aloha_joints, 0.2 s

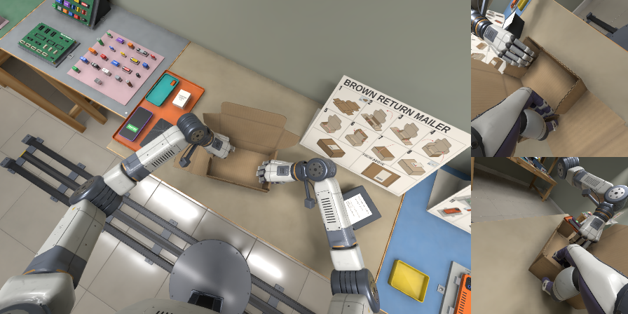R joints 30 30 -35 82 81 -80 -73, 502 -134 825, -1 11 -99, -10 99 11, 14, tips 17 37 121, 21 66 125, 4 65 123, -12 72 121, -27 75 109. L joints 42 21 -50 79 59 -76 -62, 564 86 823, 19 22 -96, 10 97 24, 0, tips 18 -37 124, 22 -52 126, 4 -51 126, -17 -105 124, -28 -49 110. Torso joints 751. Base. Camera 303 -37 1645, 30 5 -95, 24 -97 2
[0.739, 0.373, -0.872, 1.376, 1.035, -1.320, -1.082, 0.00, 0.018, -0.037, 0.124, 0.022, -0.052, 0.126, 0.004, -0.051, 0.126, -0.017, -0.105, 0.124, -0.028, -0.049, 0.110, 0.530, 0.517, -0.609, 1.437, 1.414, -1.391, -1.266, 0.14, 0.017, 0.037, 0.121, 0.021, 0.066, 0.125, 0.004, 0.065, 0.123, -0.012, 0.072, 0.121, -0.027, 0.075, 0.109, 0.751, 0.000, 0.000, 0.000]

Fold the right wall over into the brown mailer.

[0.748, 0.358, -0.892, 1.333, 1.019, -1.336, -1.083, 0.00, 0.020, -0.051, 0.120, 0.021, -0.044, 0.123, 0.004, -0.048, 0.126, -0.015, -0.102, 0.125, -0.028, -0.049, 0.110, 0.520, 0.512, -0.575, 1.395, 1.483, -1.397, -1.336, 0.00, 0.019, 0.060, 0.110, 0.020, 0.042, 0.117, 0.004, 0.060, 0.122, -0.012, 0.068, 0.121, -0.027, 0.074, 0.109, 0.750, 0.000, 0.000, 0.000]
